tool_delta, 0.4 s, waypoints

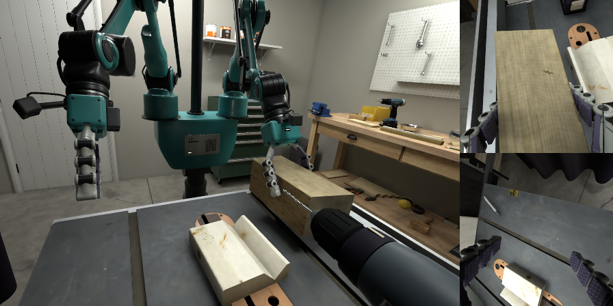R -209 210 323, 16 87 -46, -42 48 77, 116. L 169 249 484, 25 84 -48, -89 1 -46, 94. Camera 358, 2 34 94, 100 -7 0

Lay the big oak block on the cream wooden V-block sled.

R500500501 L539650505500501498490
